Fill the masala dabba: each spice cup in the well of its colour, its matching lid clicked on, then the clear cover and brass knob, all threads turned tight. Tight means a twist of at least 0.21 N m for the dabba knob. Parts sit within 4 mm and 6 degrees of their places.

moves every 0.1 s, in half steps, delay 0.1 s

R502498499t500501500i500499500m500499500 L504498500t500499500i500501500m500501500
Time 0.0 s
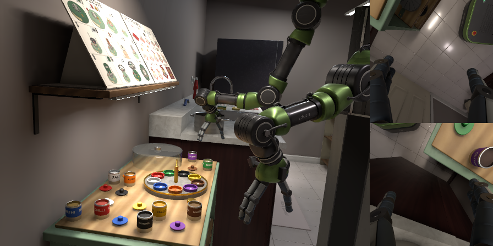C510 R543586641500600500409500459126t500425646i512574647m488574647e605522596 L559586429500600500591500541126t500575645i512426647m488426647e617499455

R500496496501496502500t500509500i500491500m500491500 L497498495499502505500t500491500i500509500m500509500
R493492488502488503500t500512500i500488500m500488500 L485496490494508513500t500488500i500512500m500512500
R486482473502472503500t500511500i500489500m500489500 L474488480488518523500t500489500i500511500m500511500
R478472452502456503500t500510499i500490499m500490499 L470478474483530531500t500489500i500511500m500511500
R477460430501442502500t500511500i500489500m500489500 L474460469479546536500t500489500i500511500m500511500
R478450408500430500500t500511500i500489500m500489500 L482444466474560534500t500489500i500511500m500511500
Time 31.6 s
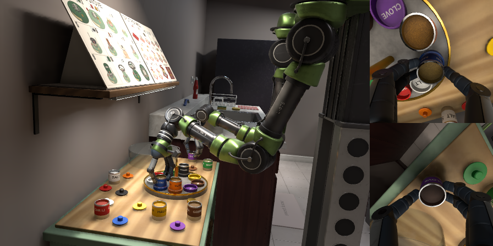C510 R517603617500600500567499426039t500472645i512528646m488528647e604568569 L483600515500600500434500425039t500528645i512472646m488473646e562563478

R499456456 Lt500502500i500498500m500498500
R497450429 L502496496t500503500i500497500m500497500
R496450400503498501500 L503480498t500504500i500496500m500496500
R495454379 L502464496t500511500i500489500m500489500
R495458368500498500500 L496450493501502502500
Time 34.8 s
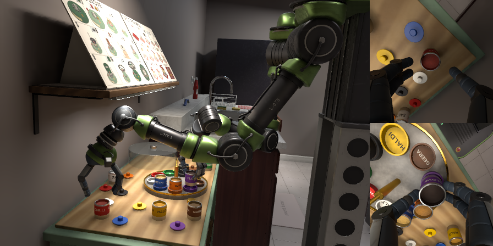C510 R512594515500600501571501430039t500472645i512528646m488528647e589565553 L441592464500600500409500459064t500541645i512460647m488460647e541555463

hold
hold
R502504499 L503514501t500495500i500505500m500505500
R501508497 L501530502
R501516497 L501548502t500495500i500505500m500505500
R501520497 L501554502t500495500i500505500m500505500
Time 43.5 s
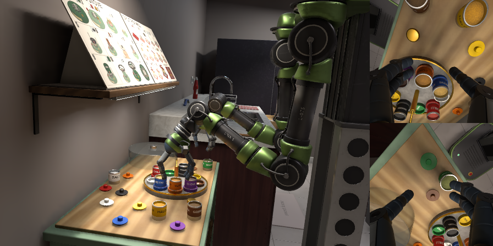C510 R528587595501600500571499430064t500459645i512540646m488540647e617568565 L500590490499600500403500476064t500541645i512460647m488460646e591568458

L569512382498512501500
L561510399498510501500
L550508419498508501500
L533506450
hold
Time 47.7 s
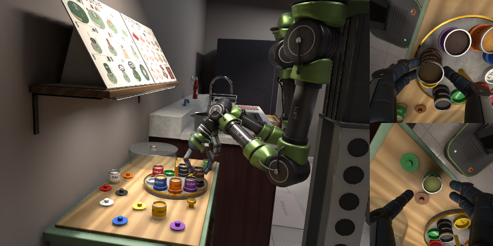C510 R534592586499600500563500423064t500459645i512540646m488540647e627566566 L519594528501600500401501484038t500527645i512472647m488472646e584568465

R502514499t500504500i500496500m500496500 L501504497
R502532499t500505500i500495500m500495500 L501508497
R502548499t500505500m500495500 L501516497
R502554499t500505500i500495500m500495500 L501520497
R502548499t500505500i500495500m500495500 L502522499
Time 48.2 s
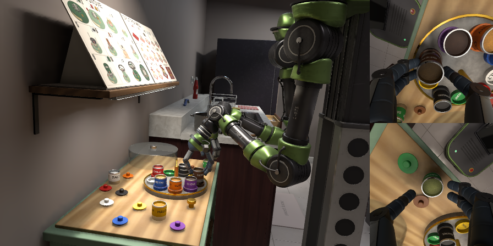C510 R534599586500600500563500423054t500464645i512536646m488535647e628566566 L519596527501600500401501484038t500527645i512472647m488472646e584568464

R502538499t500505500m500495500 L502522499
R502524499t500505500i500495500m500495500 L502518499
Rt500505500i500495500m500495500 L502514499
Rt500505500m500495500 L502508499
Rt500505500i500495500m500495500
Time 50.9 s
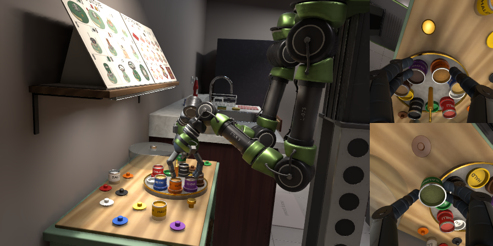C510 R498590567500600500555500416039t500472645i512528646m488528647e586566564 L503591498501600501402501479064t500541645i512460647m488460646e588568459

R453498449500506500500 L434506378498494501500
R468506450 L435504380498494501500
R476514452500504500500 L437504384498494501500
R486522457 L445504400
R491524466 L457502421499496503500
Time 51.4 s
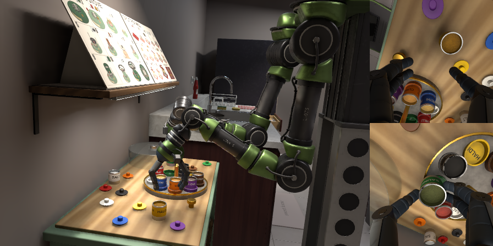C510 R490591557500600500552500414039t500472645i512528646m488528647e578563560 L490592474501600501403501476064t500541645i512460647m488460646e584568460

R497518479498502501500 L475502450
hold
L497498490
R503500501
hold
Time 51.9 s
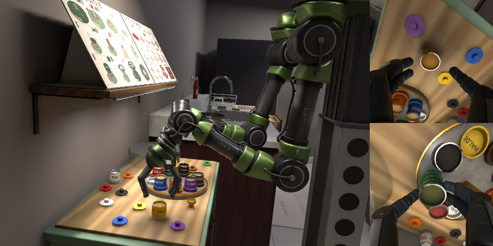C510 R489594553500600499551499414039t500472645i512528646m488528647e578563560 L485592465500600500403500474064t500541645i512460647m488460646e582568460

hold
hold
hold
R504498502 L504500502
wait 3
L501498502
hold
hold
R501504502 L503514501t500495500i500505500m500505500
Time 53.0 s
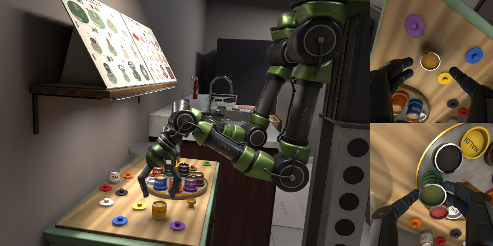C510 R490594553500600499551499414039t500472645i512528646m488528647e578563560 L485592466500600500403500474064t500541645i512460647m488460646e582568460

R501508502 L503532501
R503516501 L503548501t500495500i500505500m500505500
R502520499 L503554501t500495500i500505500m500505500
R502522499 L503548501t500495500i500505500m500505500
R502520499 L503538501t500495500i500505500m500505500
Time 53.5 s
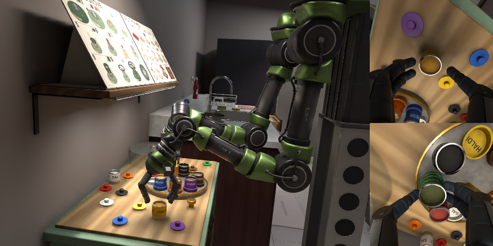C510 R490597553500600499551499414039t500472645i512528646m488528647e579564560 L485600466500600500403500474052t500535645i512466647m488466647e585568459

R503518501 L503524501t500495500i500505500m500505500
R503514501 L502512499500500500500t500495500i500506500m500505500
Lt500495500i500506500m500505500
Lt500499500i500501500m500505500
Lt500498499i500502499m500501499
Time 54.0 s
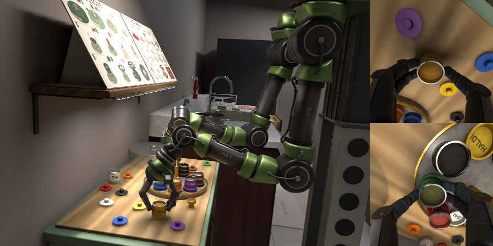C510 R490600553500600499551499414039t500473645i512528646m488528647e580564560 L485604466500600500403500474041t500530646i512472647m488472647e586568459

Lt500493498i500505498m500504499
Lt500489497i500509498m500507498
Lt500488497i500509498m500508498
Rt500507499i500493499m500493499 L502496503i500509498
Rt500502500i500498500m500498500 L505482509
R501500502t500499500i500501500m500501500 L509464518t500490498
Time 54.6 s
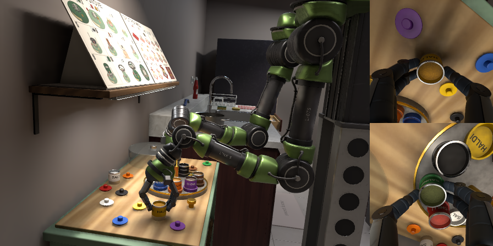C510 R490600553500600499551499414039t500472645i512528646m488528647e580564560 L485604466500600500403500474039t500528645i512472646m488473646e586568459

R501500502502500499500t500498500i500502500m500502500 L520446542
R501498502t500497500i500503500m500503500 L534434568
R502484499t500496500i500504500m500504500 L546430593
R503468501503500501500t500489500i500511500m500510500 L554430610
R503454505i500509500 L558438621
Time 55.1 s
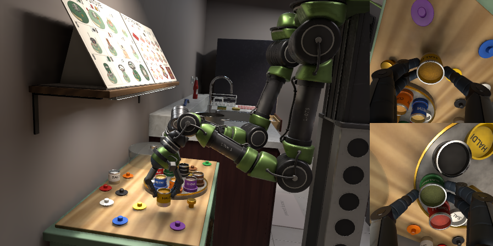C510 R489599553501600500551500414047t500468645i512532646m488532647e579564560 L490593477500600500403500474039t500528645i512472646m488473646e585568460

R505450513 L560446627
R509454530 L560462632
R513462548t500498500 L558476636
R516472574 L555488639500498500500
R521480594 L555494642
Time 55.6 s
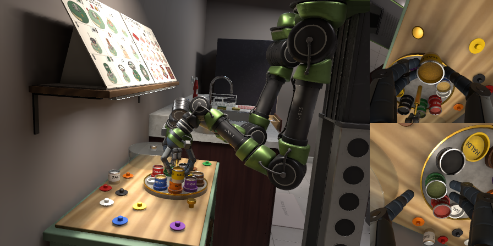C510 R490591558500600501551501414064t500459645i512540646m488540647e579564561 L501585503500600500403500474039t500528645i512472646m488473646e581568464

R523486609 L553496643
R527490615 L550498642
R526492617 L545498634
R526492617 L541502623
R527494615 L539514596
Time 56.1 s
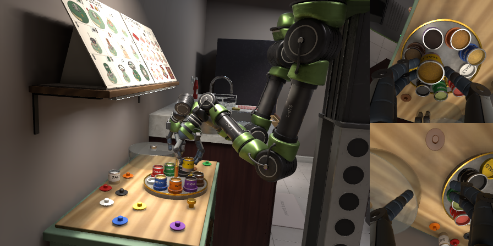C510 R494588580500600500551500414065t500458645i512540646m488540647e583565567 L510584531499600499404499473039t500528645i512472646m488473646e575566476

R525494608 L537532569
R522496592 L531550540
R517496571501502502500 L524558521
R511496545 L516546507
L508526502
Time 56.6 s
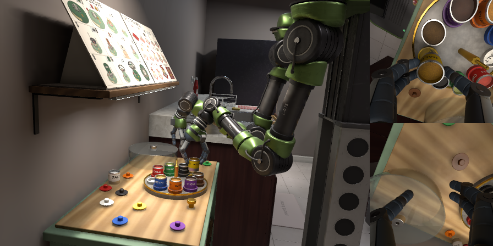C510 R498588599500600500550500414065t500458645i512540646m488540647e586566571 L516592543500600499404499473039t500528645i512472646m488473646e576565478

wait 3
L502498499
hold
hold
R502498496 L501498497
R501498495
hold
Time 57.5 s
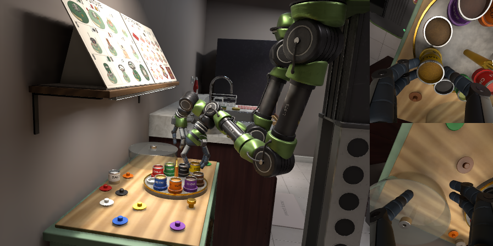C510 R498587601500600501550501413065t500458645i512540646m488540647e586566571 L516594543500600500404500473039t500528645i512472646m488473646e577566478

hold
hold
hold
L503502498
L503508498
L503514498
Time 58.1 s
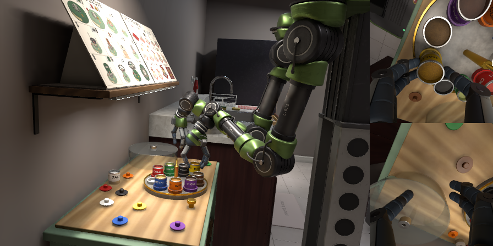C510 R498587601500600501550501413065t500458645i512540646m488540647e586566571 L516595543500600500404500473039t500528645i512472646m488473646e577566478

L503520498
L503522498
L503522498
L502518499
L502514499
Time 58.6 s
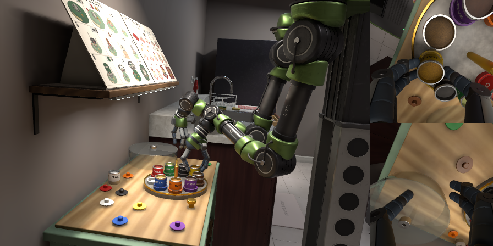C510 R498587601500600501550501413065t500458645i512540646m488540647e586566571 L517599543500600500404500473039t500528645i512472646m488473646e578566477

hold
L501504497
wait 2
L502500499t500492498i500507499m500506499
L502498499t500497500i500502500m500502500
Lt500501500i500499500m500499500
L502496499t500502500i500498500m500498500
L502480499t500503500i500497500m500497500
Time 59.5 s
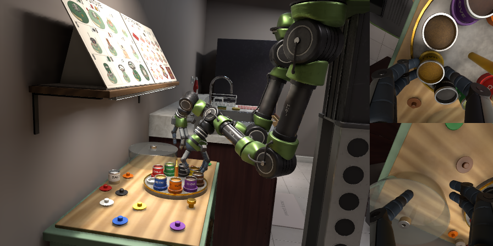C510 R498587601500600501550501413065t500458645i512540646m488540647e586566571 L517600543500600500404500473040t500529645i512471647m488472646e578566476

L501462497t500504500i500496500m500496500
L491450496t500511500i500490500m500490500
L478448494502498499500m500490500
L449454493502496499500i500493500
L419460493500494500500
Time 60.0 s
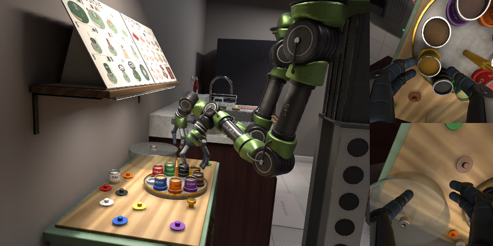C510 R498587601500600501550501413065t500458645i512540646m488540647e586566571 L515593542500600500404500473061t500540645i512462647m488462646e575565479

L390472491500492500500
L373480490500492500500
L365488488500490500500
L361492485500490500500
L361494483499490503500
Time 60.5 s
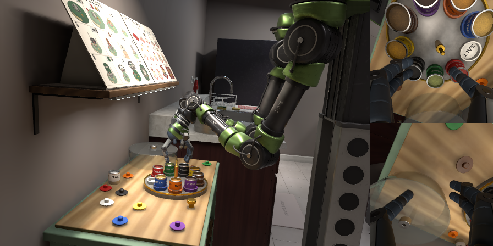C510 R498587601500600501550501413065t500458645i512540646m488540647e586566571 L492588541501600500405501468064t500541645i512460647m488460646e562560487

L361496483501490502500
L361500483501490502500
L360502481501490502500
L362502480501490502500
L364502479501490502500
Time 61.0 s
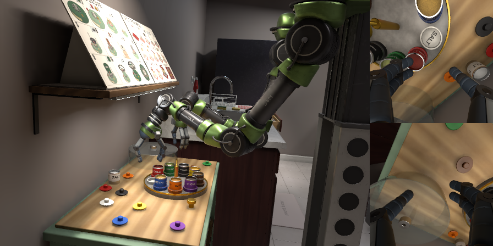C510 R498587601500600501550501413065t500458645i512540646m488540647e586566571 L464588537501600500408501461064t500541645i512460647m488460646e544550492

L368504478501490502500
L377510481499492503500
L395516484499492503500
L417520486
L450516490501496502500
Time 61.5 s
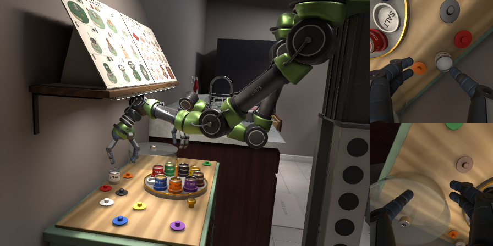C510 R498587601500600501550501413065t500458645i512540646m488540647e586566571 L439591533501600500410501455064t500541645i512460647m488460646e527535496

hold
hold
hold
L502498499
hold
